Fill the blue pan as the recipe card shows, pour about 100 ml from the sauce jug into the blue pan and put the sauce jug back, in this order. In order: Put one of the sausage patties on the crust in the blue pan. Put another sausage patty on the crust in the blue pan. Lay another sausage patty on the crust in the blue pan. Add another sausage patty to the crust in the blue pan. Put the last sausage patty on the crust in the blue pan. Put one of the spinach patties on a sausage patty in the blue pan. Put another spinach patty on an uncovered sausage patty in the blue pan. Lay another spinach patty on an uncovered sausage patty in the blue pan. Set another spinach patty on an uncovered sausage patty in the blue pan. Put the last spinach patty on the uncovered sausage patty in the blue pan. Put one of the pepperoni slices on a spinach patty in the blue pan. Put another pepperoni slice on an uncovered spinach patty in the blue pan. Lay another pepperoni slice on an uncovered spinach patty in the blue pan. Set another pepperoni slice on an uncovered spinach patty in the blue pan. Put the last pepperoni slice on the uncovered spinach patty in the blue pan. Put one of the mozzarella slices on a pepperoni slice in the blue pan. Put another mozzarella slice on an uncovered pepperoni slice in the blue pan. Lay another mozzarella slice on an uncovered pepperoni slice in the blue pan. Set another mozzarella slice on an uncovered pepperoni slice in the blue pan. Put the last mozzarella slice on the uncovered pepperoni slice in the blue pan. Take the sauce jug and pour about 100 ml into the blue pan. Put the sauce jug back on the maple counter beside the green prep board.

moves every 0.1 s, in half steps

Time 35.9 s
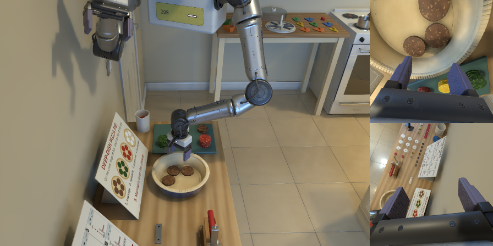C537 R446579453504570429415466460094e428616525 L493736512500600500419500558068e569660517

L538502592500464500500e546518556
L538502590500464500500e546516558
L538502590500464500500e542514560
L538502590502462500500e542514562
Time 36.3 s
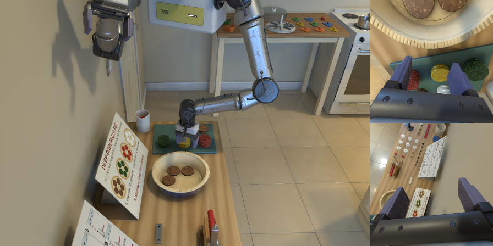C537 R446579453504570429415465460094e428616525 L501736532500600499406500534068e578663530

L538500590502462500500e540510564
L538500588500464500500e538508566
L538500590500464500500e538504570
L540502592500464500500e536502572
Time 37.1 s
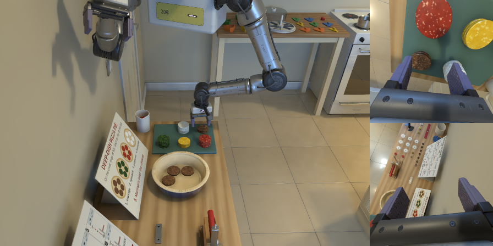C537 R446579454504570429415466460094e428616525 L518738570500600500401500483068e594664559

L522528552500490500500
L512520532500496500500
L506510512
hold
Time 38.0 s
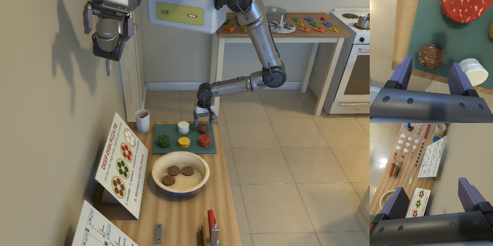C537 R446579453504570429415465460094e428616525 L521745579500600500402500478065e595664565

L500540502e484508498
L498540500500500500497e484508496
L500530500
L500520502500500500497
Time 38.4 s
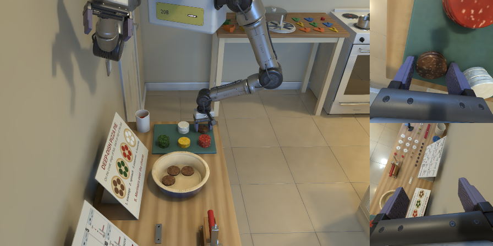C537 R446579453504570429415465460094e428616525 L521752579500600500402500478058e591666565

hold
L500502500500500500497
hold
hold
hold
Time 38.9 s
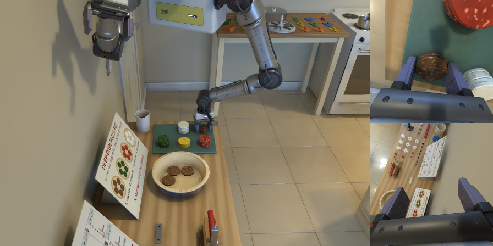C537 R446579453504570429415465460094e428616525 L521753579500600500402500478056e591666565

L500500500500500500497
L500500500500500500496
L500500500500500500509
L500500500500500500497
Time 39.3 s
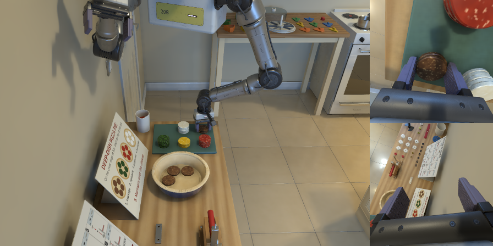C537 R446579453504570429415465460094e428616525 L521753579500600500402500478054e591666565

L500500500500500500496
L500500500500500500509
hold
hold
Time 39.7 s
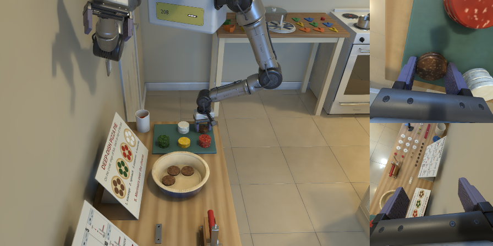C537 R446579453504570429415465460094e428616525 L521753579500600500402500478053e591666565

hold
L500500500500500500497
L500500500500500500509
hold
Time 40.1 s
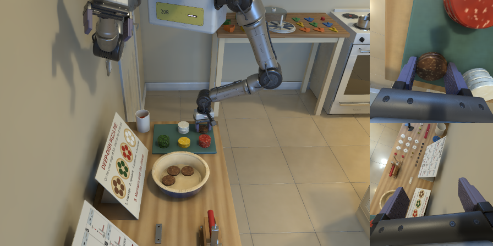C537 R446579453504570429415465460094e428616525 L521753579500600500402500478054e591666565

hold
L500482498
L498460494
L494436476
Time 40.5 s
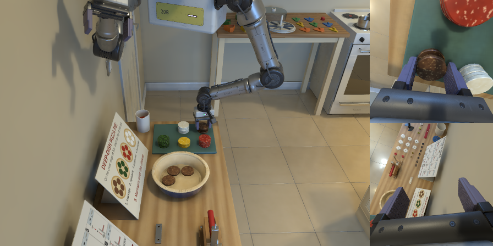C537 R446579454504570429415465460094e428616525 L521747578500600500402500478053e593665565

L488426454e518490466
L480440426500498500500e504494452
L472464404e490500444
L468484394500498500500e480504442
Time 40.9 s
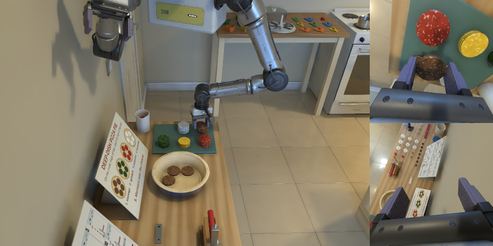C537 R446579454504570429415465460094e428616525 L516736561500600500403500477053e594664556

L468496390500496500500e474506442
L468500392e470504444
L468500392500498500500e468502446
L468500392500498500500e466500446
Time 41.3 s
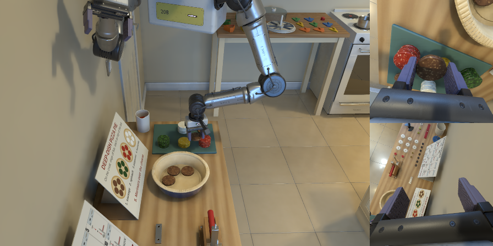C537 R446579454504570429415465460094e428616525 L509736538500600500403500475053e588665544

L468500390500496500500e464500446
L468500390e462498448
L468500392e460498448
L468500394500498500500e456496450
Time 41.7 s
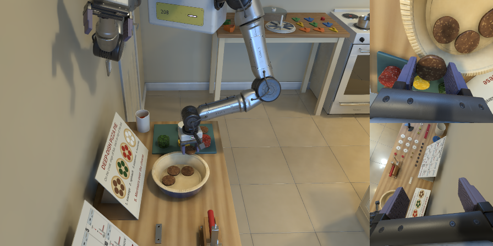C537 R446579453504570429415465460094e428616525 L502737515500600500404500473053e579665533

L470498392500496500500e454494450
L470498392e450490450
L470500392498498500500e446488452
L470502402498498500500e444488458
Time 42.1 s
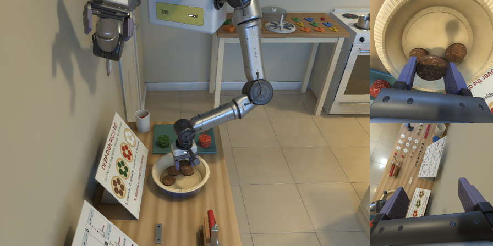C537 R446579453504570429415465460094e428616525 L496737492500600500404500471053e568663522

L474504414500496500500e448490464
L482508438e460492474
L490510462
L496508484
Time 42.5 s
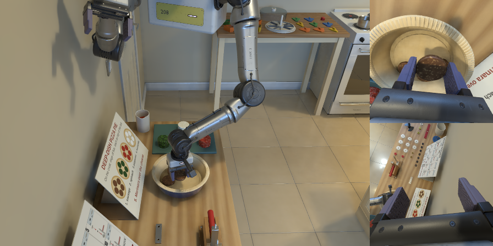C537 R446579453504570429415465460094e428616525 L492738480500600500405500470053e559661516

hold
L500500500
hold
L500502500
L500518500
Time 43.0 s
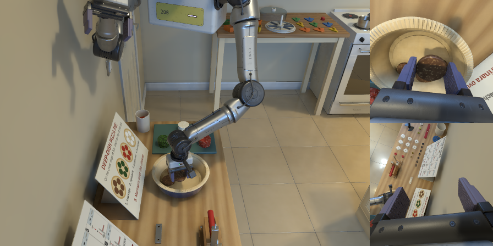C537 R446579453504570429415465460094e428616525 L492739480500600500405500470053e558661516

L500534500
L500548502
L500556502
L500552500
